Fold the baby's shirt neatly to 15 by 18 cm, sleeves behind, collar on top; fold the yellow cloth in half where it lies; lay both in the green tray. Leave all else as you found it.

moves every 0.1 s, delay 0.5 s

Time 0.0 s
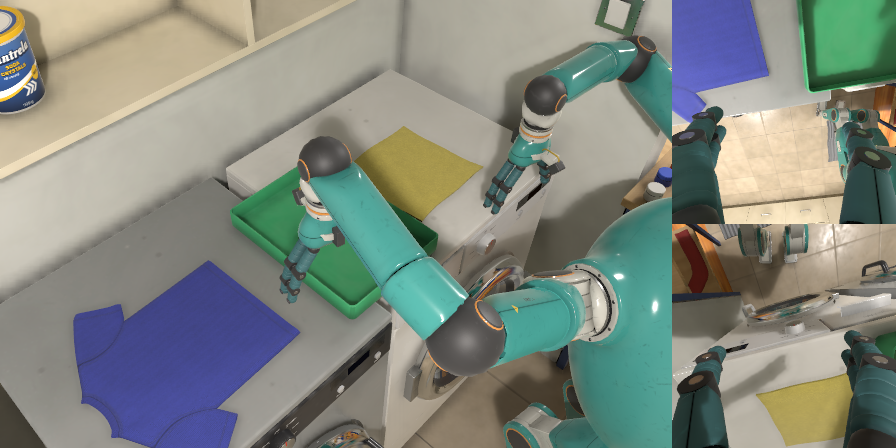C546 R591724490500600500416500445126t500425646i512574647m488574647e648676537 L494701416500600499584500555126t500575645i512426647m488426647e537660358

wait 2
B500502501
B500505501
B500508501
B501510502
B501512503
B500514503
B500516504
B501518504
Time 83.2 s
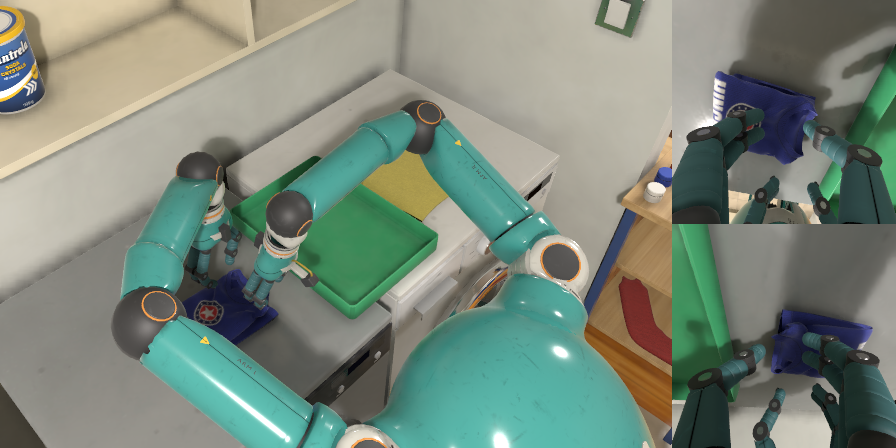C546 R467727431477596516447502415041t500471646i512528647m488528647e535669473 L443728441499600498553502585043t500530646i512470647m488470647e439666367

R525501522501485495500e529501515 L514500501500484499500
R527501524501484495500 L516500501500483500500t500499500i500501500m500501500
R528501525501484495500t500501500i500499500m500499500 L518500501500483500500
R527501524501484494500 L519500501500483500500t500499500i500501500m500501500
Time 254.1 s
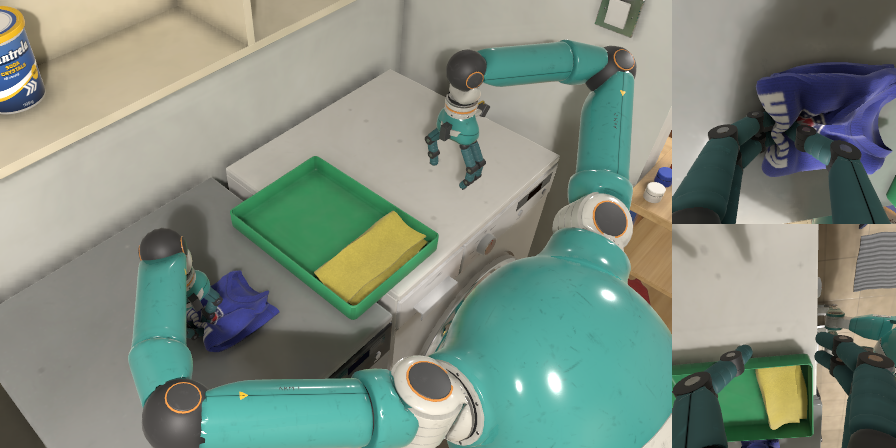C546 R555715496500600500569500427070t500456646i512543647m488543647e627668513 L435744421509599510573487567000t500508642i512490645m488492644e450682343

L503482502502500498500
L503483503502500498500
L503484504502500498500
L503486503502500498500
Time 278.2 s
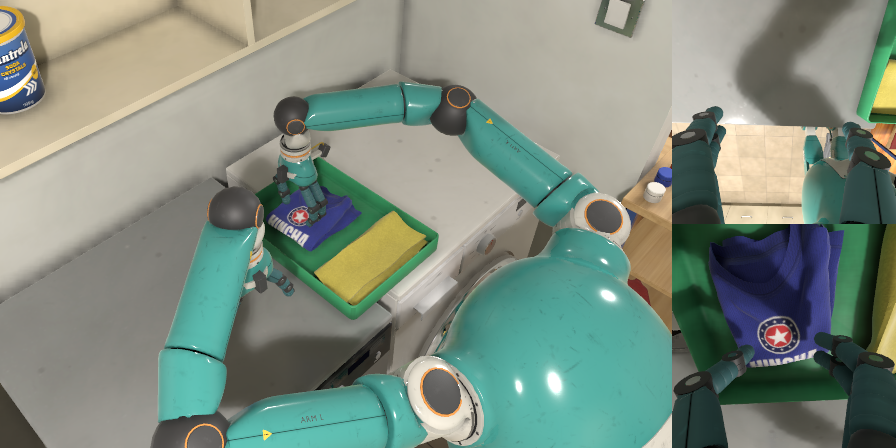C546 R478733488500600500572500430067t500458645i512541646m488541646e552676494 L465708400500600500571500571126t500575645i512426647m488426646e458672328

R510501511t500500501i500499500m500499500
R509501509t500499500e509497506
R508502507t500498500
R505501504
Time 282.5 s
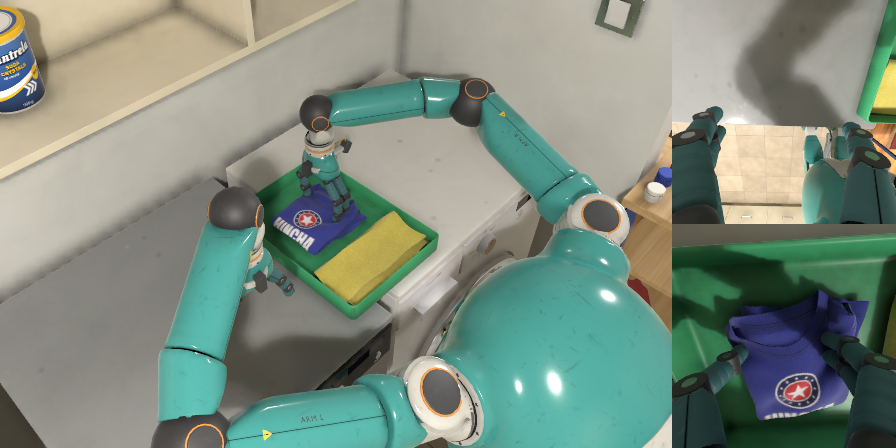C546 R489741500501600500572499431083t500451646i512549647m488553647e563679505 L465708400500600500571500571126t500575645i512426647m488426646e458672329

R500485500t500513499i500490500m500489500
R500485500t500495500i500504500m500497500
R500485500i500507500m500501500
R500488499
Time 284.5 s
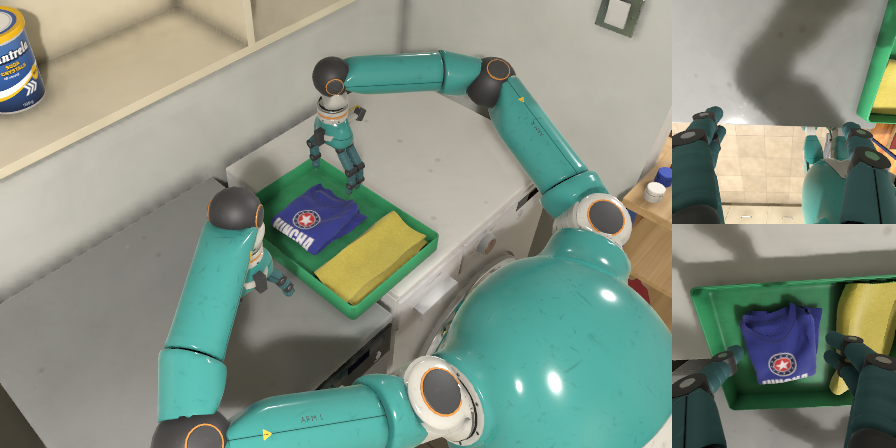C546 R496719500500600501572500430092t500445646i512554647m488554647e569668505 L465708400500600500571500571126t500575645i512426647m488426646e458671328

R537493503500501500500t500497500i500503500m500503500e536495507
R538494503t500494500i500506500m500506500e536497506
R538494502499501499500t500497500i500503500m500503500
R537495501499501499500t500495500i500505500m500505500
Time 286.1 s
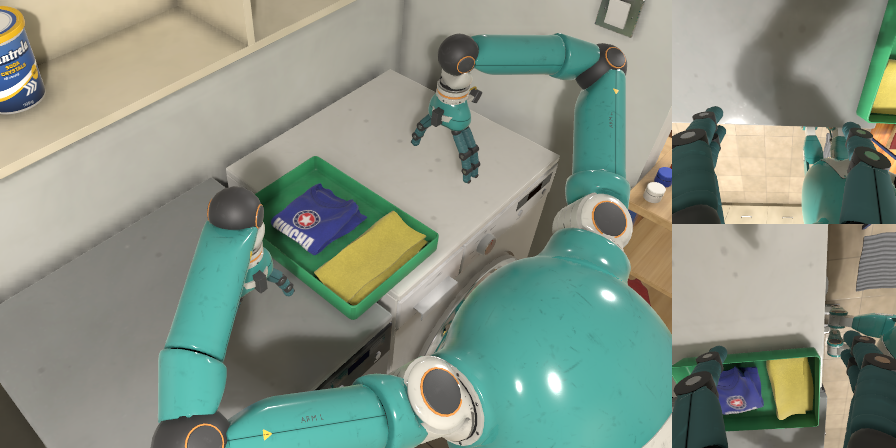C546 R551709500499600501569501427126t500426646i512573647m488573647e623667514 L465708400500600500571500571126t500575645i512426647m488426646e458672328

hold
hold
hold
hold
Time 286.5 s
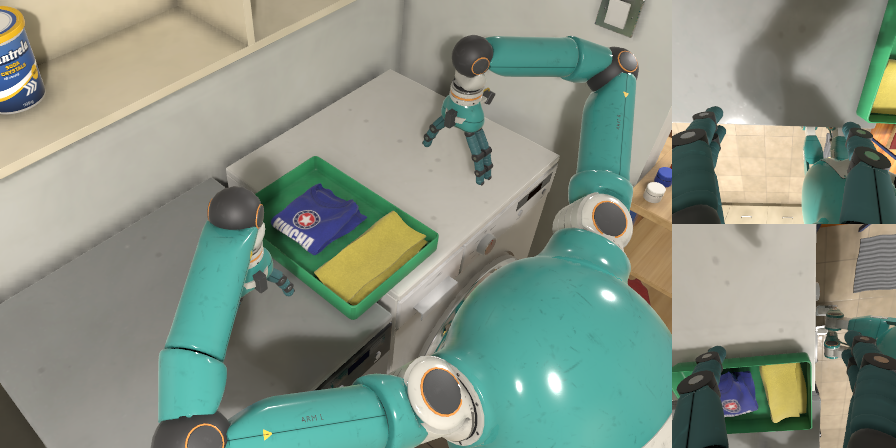C546 R557709499499600501569501427126t500425646i512574647m488574647e628668513 L465708400500600500571500571126t500575645i512426647m488426646e458672328

hold
hold
hold
hold
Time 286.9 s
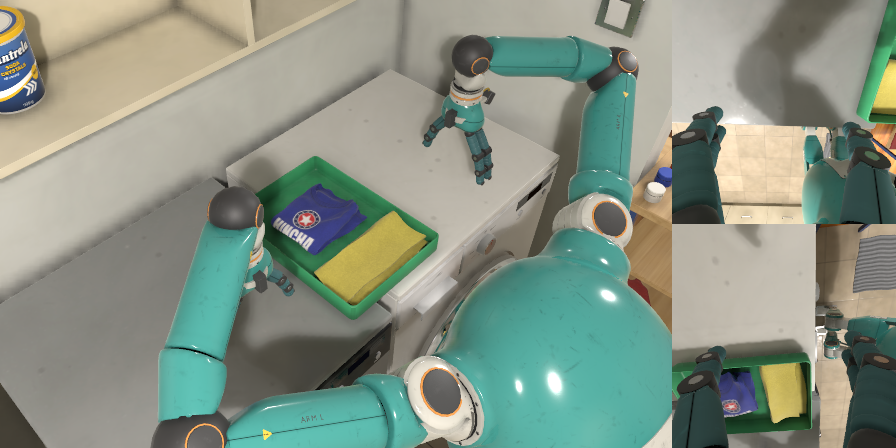C546 R557709499500600501569501427126t500425646i512574647m488574647e628668513 L465708400500600500571500571126t500575645i512426647m488426646e458672328

hold
hold
hold
hold
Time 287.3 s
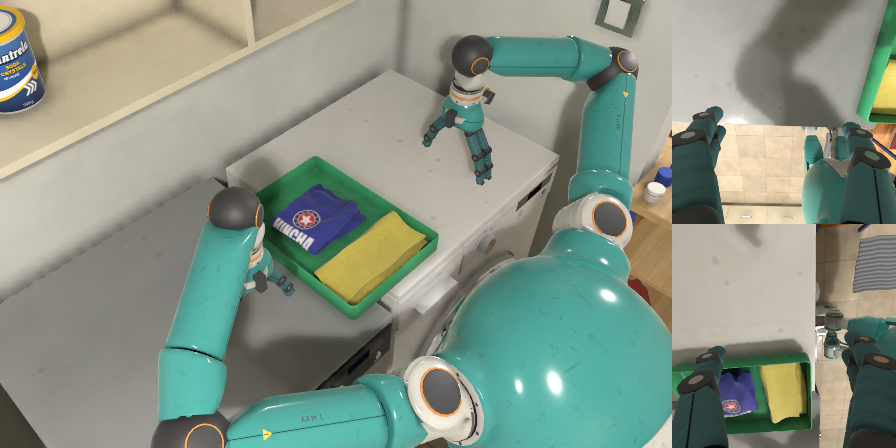C546 R557709499500600501569501427126t500425646i512574647m488574647e628668513 L465708400500600500571500571126t500575645i512426647m488426646e458672328

done
